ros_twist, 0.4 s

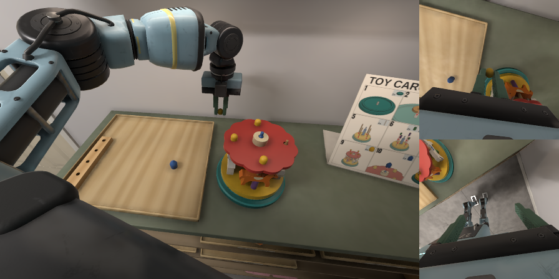R 300 -246 363, 0 0 -100, 0 -100 0, 110. L 610 177 157, 0 0 -100, 27 -96 0, 16. Base. Head 23 46. Camera 176 31 491, 64 27 -72, 39 -92 0

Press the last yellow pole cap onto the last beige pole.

right_twist: {linear: {x: 0.000, y: 0.000, z: 0.000}, angular: {x: 0.00, y: 0.00, z: 0.00}}
right_gripper: {position: 0.110}
left_twist: {linear: {x: -0.079, y: -0.215, z: 0.150}, angular: {x: 0.00, y: 0.00, z: 0.00}}
left_gripper: {position: 0.008}
cmd_vel: {linear: {x: 0.000, y: 0.000}, angular: {z: 0.000}}
head: {pan: 0.00, tilt: 0.00}
